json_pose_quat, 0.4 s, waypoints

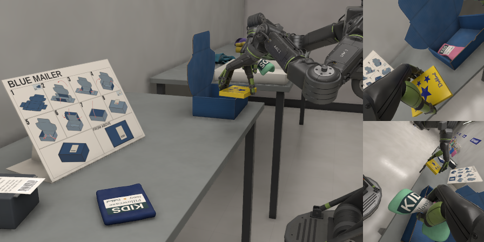R 437 -48 168, 0 0 -100, 0 100 0, 6, tips 15 28 125, 21 47 125, 4 50 125, -12 47 121, -27 49 110. L 435 259 152, 1 1 -100, -98 21 -1, 92, tips 15 8 124, 21 -100 126, 4 -98 125, -12 -98 122, -28 -95 107. Base. Camera 131 1618 466, 34 -89 -30, -94 -35 -1
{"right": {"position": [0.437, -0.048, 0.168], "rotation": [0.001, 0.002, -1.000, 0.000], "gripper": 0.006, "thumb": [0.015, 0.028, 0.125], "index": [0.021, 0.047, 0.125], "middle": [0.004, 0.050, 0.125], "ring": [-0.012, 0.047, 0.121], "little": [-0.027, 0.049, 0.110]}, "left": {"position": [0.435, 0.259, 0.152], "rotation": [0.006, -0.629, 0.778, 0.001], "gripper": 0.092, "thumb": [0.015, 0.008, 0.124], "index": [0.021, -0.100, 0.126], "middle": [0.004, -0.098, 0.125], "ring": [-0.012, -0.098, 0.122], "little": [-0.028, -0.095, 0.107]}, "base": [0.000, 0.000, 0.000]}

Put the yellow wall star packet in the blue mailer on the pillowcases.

{"right": {"position": [0.548, -0.043, 0.144], "rotation": [0.000, 0.006, -1.000, -0.001], "gripper": 0.002, "thumb": [0.015, 0.030, 0.124], "index": [0.021, 0.046, 0.125], "middle": [0.004, 0.050, 0.124]}, "left": {"position": [0.435, 0.258, 0.152], "gripper": 0.076, "thumb": [0.014, -0.002, 0.126], "index": [0.021, -0.097, 0.126], "middle": [0.004, -0.092, 0.125], "ring": [-0.012, -0.095, 0.122], "little": [-0.028, -0.096, 0.106]}}
